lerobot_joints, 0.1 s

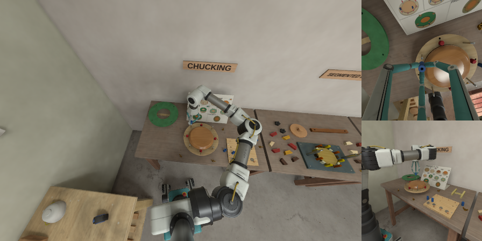R joints 98 44 -86 85 -88 97 15, 580 -190 161, 1 0 -100, -89 -45 0, 15, tips 0 -13 198, 12 8 199, -12 7 199. Torso joints 330. Base. Head -10 58. Camera 91 -20 1006, 52 -9 -85, -17 -98 0
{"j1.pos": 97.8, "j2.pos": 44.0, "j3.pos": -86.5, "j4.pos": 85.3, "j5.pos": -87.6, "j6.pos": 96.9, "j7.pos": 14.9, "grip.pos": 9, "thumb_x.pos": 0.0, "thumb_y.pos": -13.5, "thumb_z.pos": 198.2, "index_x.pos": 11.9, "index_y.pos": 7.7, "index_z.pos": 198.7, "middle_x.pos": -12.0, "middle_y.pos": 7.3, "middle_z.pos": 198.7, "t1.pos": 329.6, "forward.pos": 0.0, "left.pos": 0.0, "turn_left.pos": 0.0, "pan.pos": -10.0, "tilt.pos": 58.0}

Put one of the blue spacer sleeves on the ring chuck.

{"j1.pos": 97.5, "j2.pos": 44.0, "j3.pos": -86.6, "j4.pos": 85.1, "j5.pos": -87.8, "j6.pos": 96.5, "j7.pos": 14.6, "grip.pos": 0, "thumb_x.pos": 0.0, "thumb_y.pos": -2.5, "thumb_z.pos": 195.2, "index_x.pos": -7.8, "index_y.pos": -1.8, "index_z.pos": 190.7, "middle_x.pos": 8.0, "middle_y.pos": -1.7, "middle_z.pos": 190.7, "t1.pos": 329.6, "forward.pos": 0.0, "left.pos": 0.0, "turn_left.pos": 0.0, "pan.pos": -9.9, "tilt.pos": 58.0}
